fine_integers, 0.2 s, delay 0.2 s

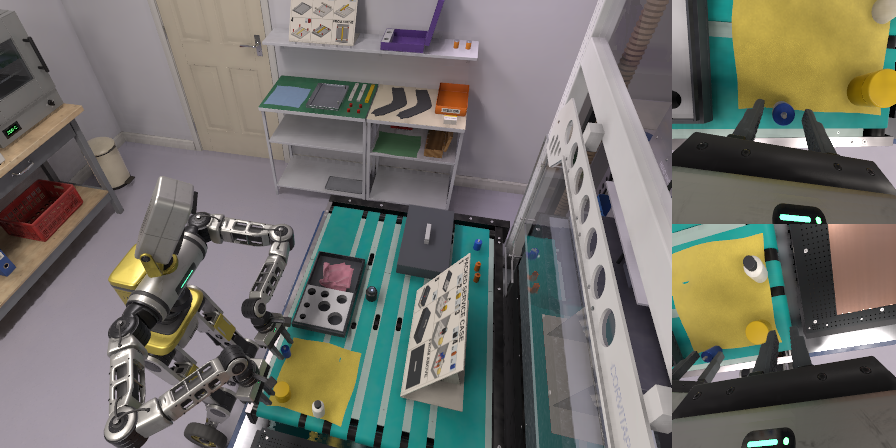R 480 -250 142, 31 1 -95, 4 -100 0, 18. L 442 -48 44, 40 -7 -91, -17 -98 0, 54. Base. Camera 848 -677 1370, -21 67 -71, 96 27 -4
47995,-24998,14236,-30961,-686,-4908,1766,44159,-4803,4415,30277,-2657,6461,5367,0,0,0

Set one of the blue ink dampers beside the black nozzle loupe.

47997,-25006,14229,-30960,-686,-4907,1766,44158,-4822,4055,30271,-2672,6473,2467,0,0,1
